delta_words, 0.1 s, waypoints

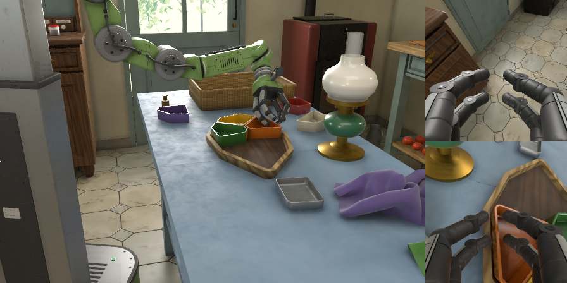R 184 392 1124, 14 64 -75, -89 -25 -37, 17, tips 18 -16 147, 18 16 146, -18 17 146, -18 -15 145. L -798 244 1829, 36 62 70, 75 25 -61, 17, tips 18 16 147, 18 -17 147, -18 -17 147, -18 16 147. Base. Camera 444, 0 38 93, 100 1 0

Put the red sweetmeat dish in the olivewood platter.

R right 2 up 22 away 1 tipaway 0 open 1t500501500i500499500m500500500r500492503 L right 1 close 1t500500500i500500500m500500500r500500500 B500500500
